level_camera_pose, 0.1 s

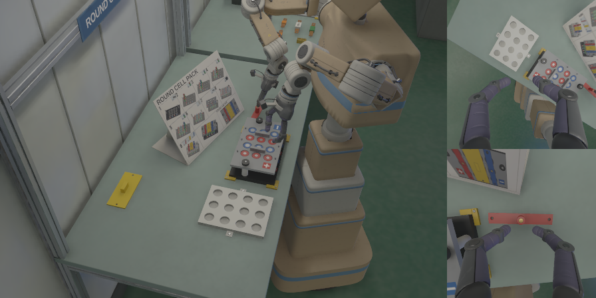R 169 1292 1596, -22 97 10, 39 -1 92, 38, tips 0 -27 145, 0 27 146. L 161 1034 1107, -25 97 -3, -34 -6 94, 38, tips 0 28 146, 0 -27 146. Base. Camera 1369, 0 71 71, 100 0 0
R542823649478597510539499592038t500500500i500500500 L540759527475597497466494594038t500500500i500500500 B500500500

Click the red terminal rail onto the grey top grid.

R542824649477597509538500592038 L540758527476597497466494594038i500499500
